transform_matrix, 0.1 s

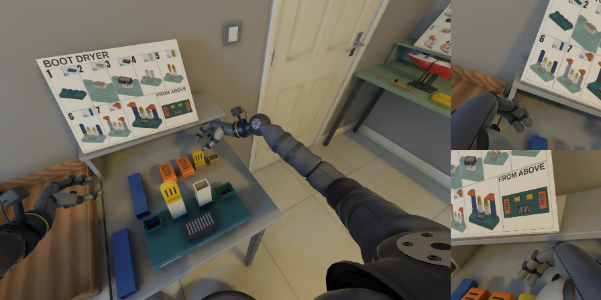R 621 -107 156, -11 81 -58, 99 15 1, 35, tips 15 22 124, 24 72 126, 6 71 125, -10 40 66, -22 39 60. L 516 231 190, 46 -68 -57, -83 -56 0, 45, tips 15 -17 124, 23 -77 126, 6 -77 125, -10 -40 66, -22 -39 60. Base. Camera 126 -26 640, 65 -23 -73, -33 -94 0
right matrix: -0.096 0.989 -0.113 0.621 0.568 0.148 0.810 -0.107 0.818 0.014 -0.575 0.156; gripper: 0.035; thumb: 0.015 0.022 0.124; index: 0.024 0.072 0.126; middle: 0.006 0.071 0.125; ring: -0.010 0.040 0.066; little: -0.022 0.039 0.060
left matrix: 0.323 -0.828 0.457 0.516 -0.473 -0.560 -0.680 0.231 0.820 0.004 -0.573 0.190; gripper: 0.045; thumb: 0.015 -0.017 0.124; index: 0.023 -0.077 0.126; middle: 0.006 -0.077 0.125; ring: -0.010 -0.040 0.066; little: -0.022 -0.039 0.060
base: 0.000 0.000 0.000

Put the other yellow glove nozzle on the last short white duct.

right matrix: -0.097 0.989 -0.109 0.637 0.572 0.145 0.807 -0.111 0.815 0.016 -0.580 0.137; thumb: 0.015 0.021 0.124; ring: -0.010 0.040 0.067; little: -0.021 0.039 0.059
left matrix: 0.323 -0.829 0.457 0.516 -0.472 -0.559 -0.681 0.231 0.820 0.004 -0.572 0.190; gripper: 0.046; thumb: 0.015 -0.016 0.124; little: -0.021 -0.039 0.060
